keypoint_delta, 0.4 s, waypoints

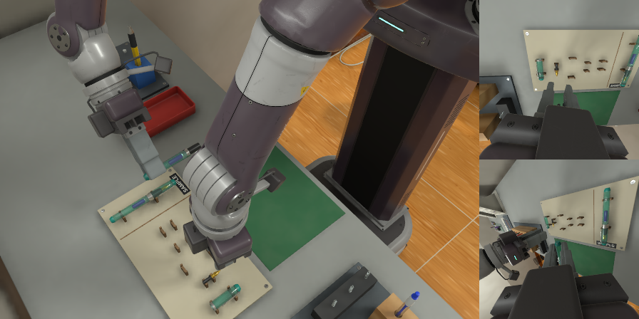R -134 568 390, 42 73 -54, -44 68 58, 11. L -31 628 278, -5 100 6, -45 -7 89, 22. Base. Camera 721, 0 81 58, 100 0 0

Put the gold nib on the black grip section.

R500500500496507506505493494 L496540506503503483517497491 B500500500
